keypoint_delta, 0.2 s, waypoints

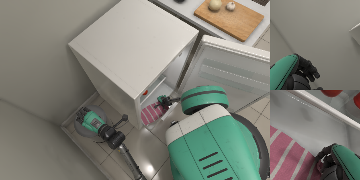R 165 1508 501, 14 97 -20, -41 24 88, 48, tips 15 3 124, 15 90 125, 6 43 74, -10 40 66, -21 39 60. L -279 833 237, -57 70 43, 56 72 -41, 20, tips 15 -29 125, 21 -64 125, 4 -64 125, -12 -65 122, -28 -68 109. Camera 1637, -4 92 39, 100 5 0

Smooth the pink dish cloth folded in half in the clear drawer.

R503505503498496497507497481t500506500i500495500m500500500r500500500l500500500 L500500500503503498498497502t500501500i500500500m500500500r500500500l500500500
